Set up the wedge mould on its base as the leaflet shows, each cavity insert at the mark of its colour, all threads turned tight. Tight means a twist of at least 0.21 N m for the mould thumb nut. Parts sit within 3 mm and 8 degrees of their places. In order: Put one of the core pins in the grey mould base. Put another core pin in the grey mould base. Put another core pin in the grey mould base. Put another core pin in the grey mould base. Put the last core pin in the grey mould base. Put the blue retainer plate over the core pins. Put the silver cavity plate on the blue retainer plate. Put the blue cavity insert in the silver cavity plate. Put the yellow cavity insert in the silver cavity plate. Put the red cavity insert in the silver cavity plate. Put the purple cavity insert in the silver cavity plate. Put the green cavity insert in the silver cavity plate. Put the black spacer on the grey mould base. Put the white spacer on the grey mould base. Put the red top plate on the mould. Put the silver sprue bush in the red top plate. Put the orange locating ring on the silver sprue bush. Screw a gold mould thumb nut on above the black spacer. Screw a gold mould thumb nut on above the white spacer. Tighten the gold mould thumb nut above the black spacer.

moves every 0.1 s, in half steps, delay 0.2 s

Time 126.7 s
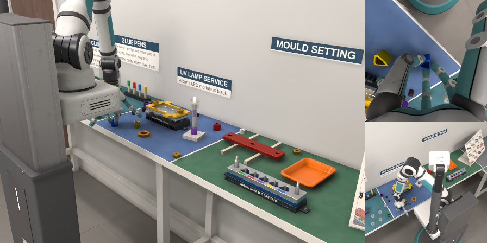C522 R431653630500600500447500585019t500483648i613464629m510514648r489514648l391465633e426496593

Rt500514492i494502505l505502504
R498496498i494502505l505502504
R498482498i494502505l506502504
R500462498t500513493i494502504
R501438496502502500500i495502504
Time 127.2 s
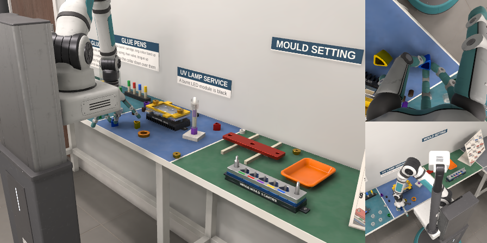C522 R430653630500600500447500585016t500485646i604466637m510513646r489513646l397467638e426495592

R503420494502506500500i496501503r509491494l504501503
R512418488500508500500i496501502r509491493l505501503
R527426474498510500500i500500499l503501502
R553442454500514500500i501499499m490490492l499500499
R578458436500516500500i497501501r509491493l500500499
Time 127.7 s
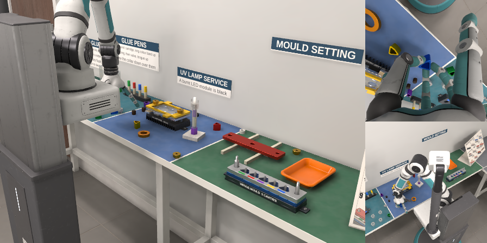C522 R432637629500600501450500587016t500485646i597468642m510513646r490513646l403469642e425485580

R595476429500518500500
R601490430498520500500l503501502
R605498431498522500500i495502502r510492493l505502503
R607500431500522498500
R604500427500524498500i497501502l502500501
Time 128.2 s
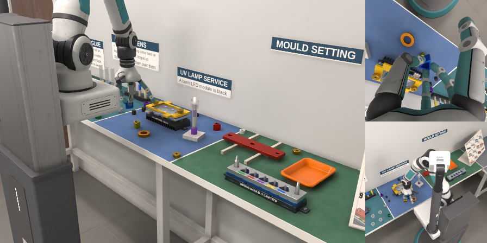C522 R453627613499600500464499593016t500485646i593470643m510513646r490513646l405469642e432478563

R601500420498524498500
R594500413498524498500l501500500
R587500405498526498500
R580500400498526498500
R577500398498526498500
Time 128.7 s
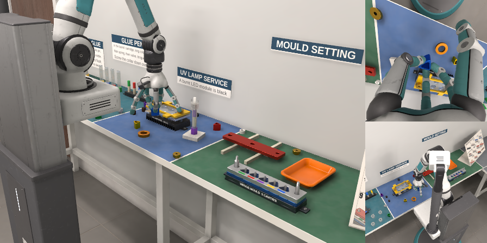C522 R483627590499600501489499599016t500485646i590471645m510513646r490514646l410470645e444477553

R575500395498526500500m489491492l501500500
R575500395498528500500
R577500398498528498500
R580500400498526498500
R585502405498526500500
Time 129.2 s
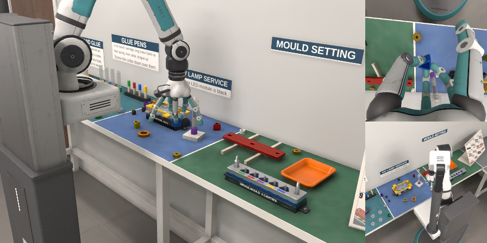C522 R504627562499600501514499599016t500485646i589471645m510513646r490514646l411471645e453479543

R591502408498526500500
R593500410498526498500
R593500410498526498500
R591500410498526498500t500512493r511492493
R590500412498524500500
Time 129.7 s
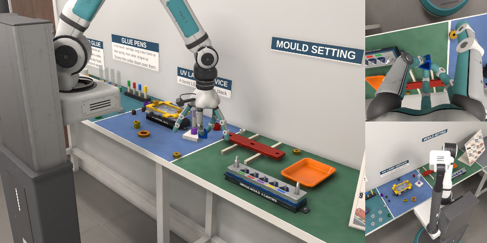C522 R528627537500600501538499592016t500485646i589471645m510513646r490514646l411471645e466485533

R590500412498522500500
R590500414498522498500
R590498414498522498500
R588498414500520498500
R588502414500518498500
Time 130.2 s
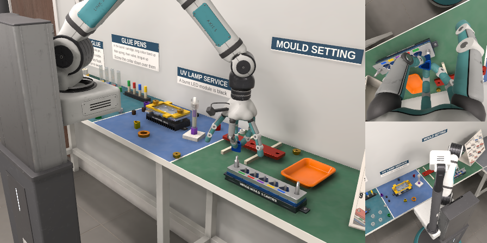C522 R553627513500600500558500582016t500485646i589471645m510513646r490514646l411471645e480497523

R586506415498518500500
R576518424498516500500
R563528438498512498500
R539538462m488491492r512492493
R515542484498502498500
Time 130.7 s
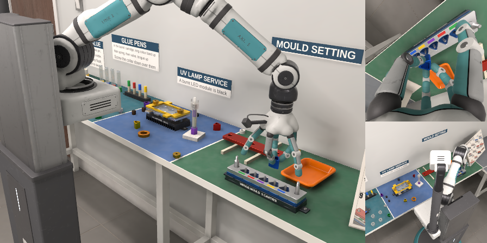C522 R576630490499600501571500571016t500485646i589471645m510513646r490514646l411471645e494517512

R503526496
R500506500
R498498502500500498500
hold
hold
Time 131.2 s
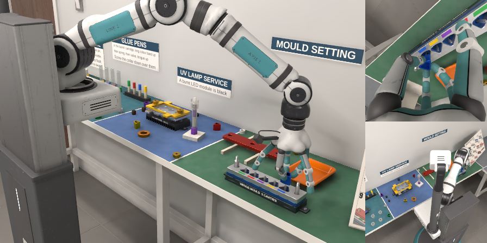C522 R581638487500600500572500569016t500485646i589471645m510513646r490514646l411471645e496522511

hold
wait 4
R498500500500504500500
R498504502
R496508501500502500500
R496508501
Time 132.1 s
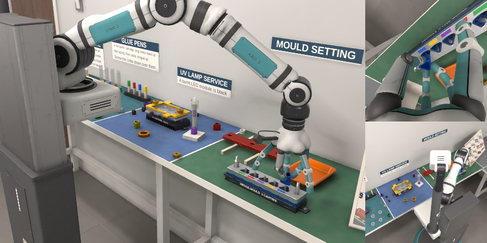C522 R580638487500600500573500568016t500485646i589471645m510513646r490514646l411471645e496523511

R498508500
R498508500
R498508500m487491492r513492492
R498508500
R496508499
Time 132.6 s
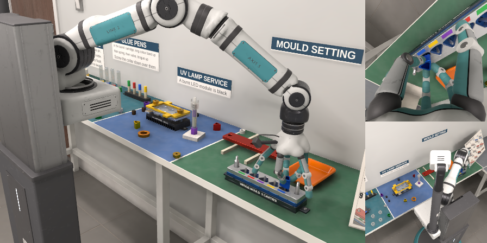C522 R580641487500600500573500568016t500485646i589471645m510513646r490514646l411471645e497524511

R496508501
R498508502
R498508500
R498508500
R498506500
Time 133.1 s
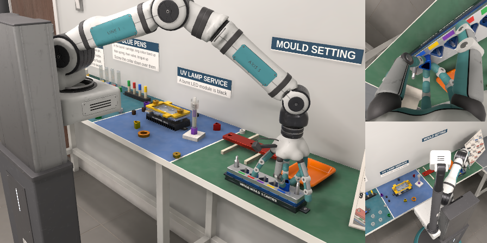C522 R580645487500600500573500568017t500485646i589471645m510514647r490514646l411471645e498526510

R498504500
hold
hold
hold
hold
R496496501
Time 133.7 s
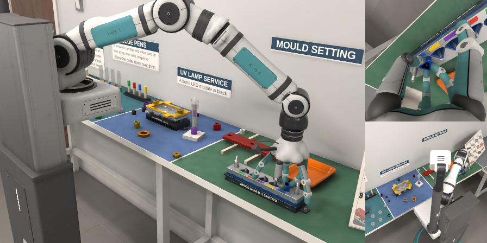C522 R580646487500600500573500568017t500485646i589471645m510514647r490514646l411471645e498527510

Rt500511494m486491492
R496496501
R496498501
hold
hold
Rt500509495m490492493r509492494
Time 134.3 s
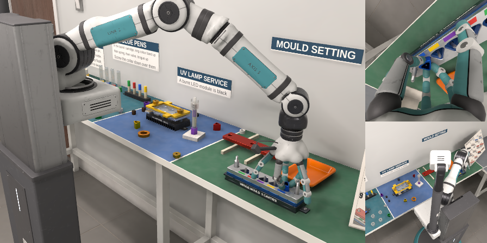C522 R580646487500600500573500568017t500485646i589471645m510514647r490514646l411471645e498527510

Rt500503498m495497498r504497498
Rt500499500m500501500r500501500
Rr500501500
Rm500501500
Rt500499500r500501500
Rt500497499m501502499r499502499
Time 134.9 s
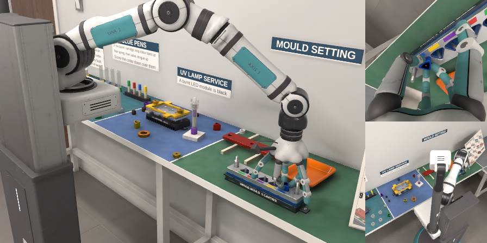C522 R580646487500600500573500568020t500484646i589471645m511515647r489516647l411471645e498527510

Rt500492500i507498496m504506499r497506499l493498497
Ri513496492r496506500l485495491
Rt500495501i518494488m503504500r497504501l484495491
R498494500t500498501i514495490r499501501l486496490
R498480502i510497492l490497492
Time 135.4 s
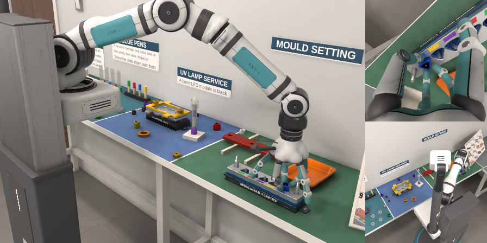C522 R580646487500600500573500568033t500476646i598468641m514520646r486521646l402468640e498527510

R495464503t500499500i507498495r500499500l495499496
R483450515500502500500l494498495
R468444533
R445450558500504500500i501499499
R425466580500504500500
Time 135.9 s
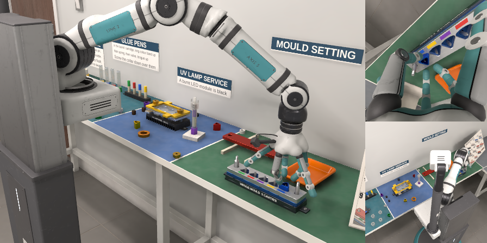C522 R578638489500600500574500567035t500475646i612464630m515521646r485521647l390464632e494517513

R415482595500504500500l499500499
R412492597500506500500
R410496596502506500500
R410498596502506502500
R410498596502506502500
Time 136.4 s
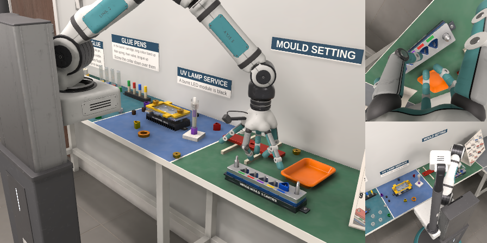C522 R557632513501600499577499564035t500475646i613463629m515521646r485521647l387464629e481498525

R412498597500506500500
R412498597500508500500
R412498597502508502500
R413498595502506502500
R413498595502506500500
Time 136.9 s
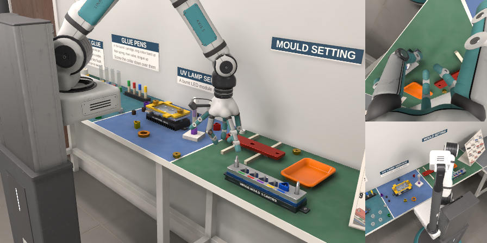C522 R533632540501600499581500558035t500475646i613463629m515521646r485521647l387464629e469487537

R412498597502508500500
R412498597502508502500
R412498597502508502500
R412498597502508500500
R414500597502506500500
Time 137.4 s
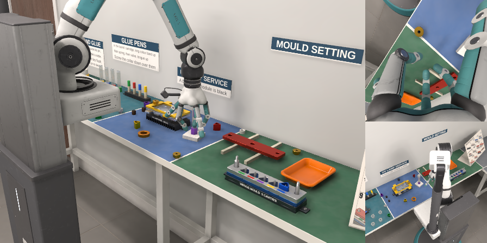C522 R509631567500600499585500552035t500475646i613463629m515521646r485521647l387464629e457482549

R415500595502506502500
R414498597502506502500
R414498597502506500500
R414498597502506500500
R414500597504506503500
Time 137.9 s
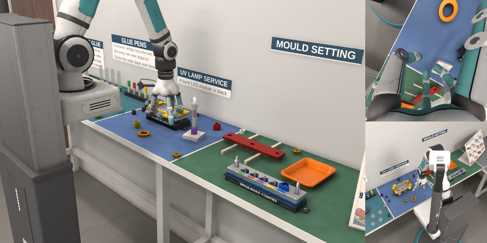C522 R485631593501600499588500547035t500475646i613463629m515521646r485521647l387464629e446480561

R414506597504506503500
R417514595502506502500
R429528581502504502500
R447544562502504502500
R470554535
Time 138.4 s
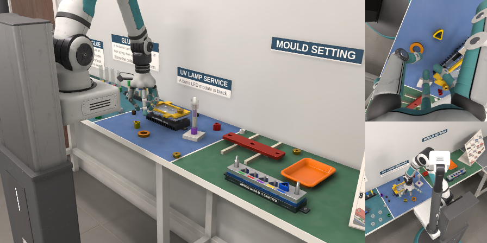C522 R463633617501600499591500542035t500475646i613463629m515521646r485521647l387464629e439483571

R489554514
R498534502
R500510500
hold
hold
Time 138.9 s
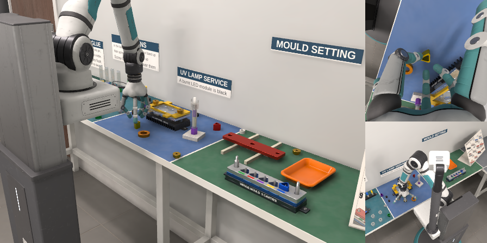C522 R455646626500600499592500540035t500475646i613463629m515521646r485521647l387464629e439491585

hold
hold
R503498496
hold
R503500496
hold
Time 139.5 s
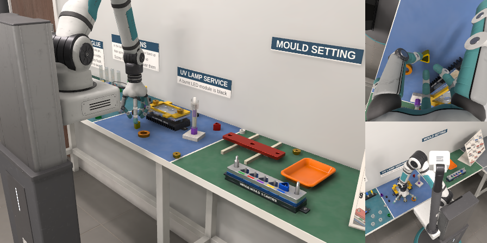C522 R456646626500600500592500540035t500475646i613463629m515521646r485521647l387464629e440491585

hold
hold
R499518496500498500500
R499536494500496498500
R499534496
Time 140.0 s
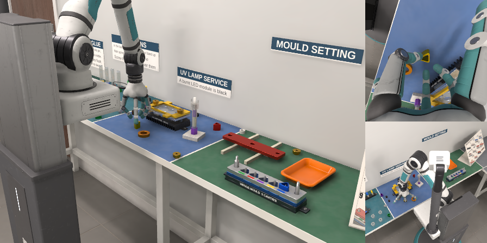C522 R456646626500600500591500540035t500475646i613463629m515521646r485521647l387464629e440491585

R498522498
R501510496
hold
hold
hold
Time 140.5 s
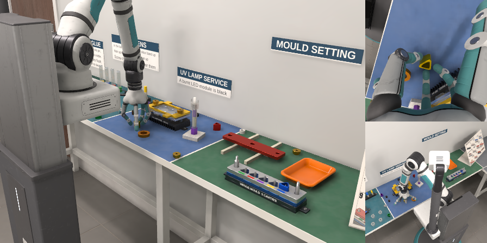C522 R456654626501600500591499542035t500475646i613463629m515521646r485521647l387464629e441496590

Rt500503500m498497500r502497500
Rt500504500m497496500r503496500
Rt500504500r503496500
Rt500504500m497496500r503495500
Rt500504500m497496500r503495500
Rt500504500m497496500r503495500
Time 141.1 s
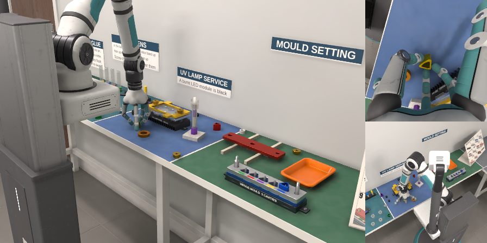C522 R456653626501600500591499542025t500479646i613463629m512517647r488517647l387464629e442496590

Rt500505500m497496500r504495499
Rt500501500m499499499r502499499
Rt500506497i498501502m496495497r504495497l502500502
Rt500511493i495502505m493491493r507491493l506502505
Rt500515491i494502505m491489492r509488492
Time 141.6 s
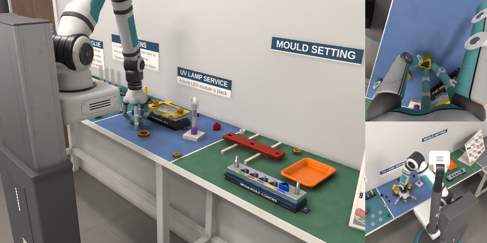C522 R456653626501600500591499542019t500482647i613463629m511514647r490513647l387464629e441496590

Rt500513492i494502505r509489492l506502505
Ri494502505m492490493l506502505
Ri494502505l506502505
R498488498i494502505l506502504
R498470498r509490493l506502504
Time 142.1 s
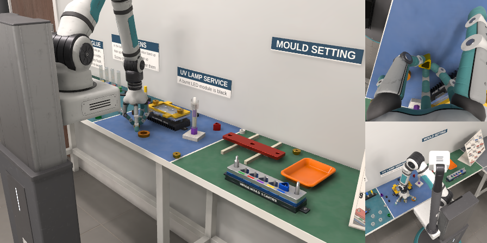C522 R456653626501600500591499542016t500484646i604466637m510513646r490512646l397466637e442496590

R500446498l506502504
R500422498l506502504
R508414489500498500500
R521420473500496502500
R543436453500496502500
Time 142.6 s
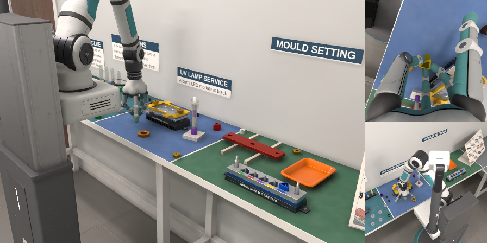C522 R456638625501600500591499542016t500484646i600467640m510513646r490512646l405469643e437486578

R566454426500496500500
R581472408500494500500
R586488401500494500500
R588496400498494500500
R588498400498494498500
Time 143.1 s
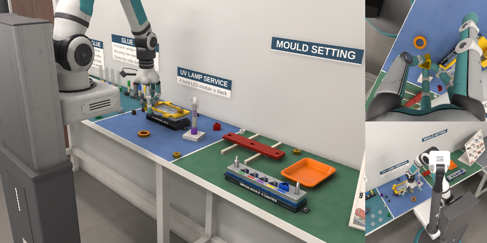C522 R472627608499600501589500546016t500484646i600467640m510513646r490512646l406470644e439479563

R588500400498492498500
R589500398498492498500
R589500398498492500500m490491493r511491493
R588500400498492500500
R588502400498494498500t500510494m487492492r513492492
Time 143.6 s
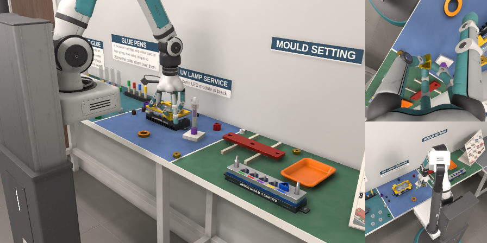C522 R496626581499600501585500552015t500485645i600467640m512512646r489511646l406470644e448478552

R590500400498494498500
R590500400498492500500
R588500400498492500500m487493492r514493492
R588500400498492498500
R588500400498492498500
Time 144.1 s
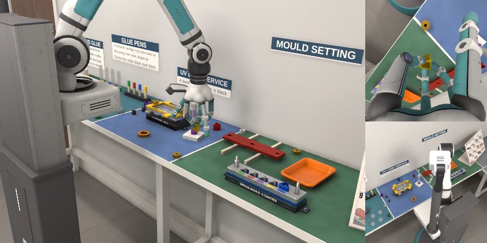C522 R523627551499600501581500559015t500485645i600467640m511512646r489511646l406470644e462483540

R588500400498492500500t500509495m485493492r515493492
R588500400498494500500
R588500402498494498500
R588500402498494498500
R586502401498494498500
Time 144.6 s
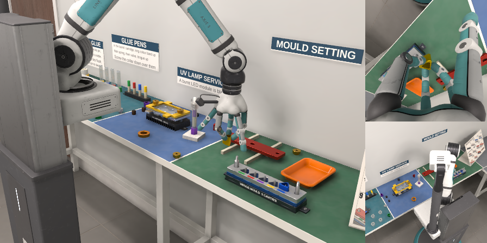C522 R547627524499600501577500564015t500485644i600467640m511513646r489512647l406470644e476492529

R586504401498494498500m484493492r516493491
R581510408500494500500
R571522419500496500500
R553536440498498498500
R528546468t500508496m483493491r517493490
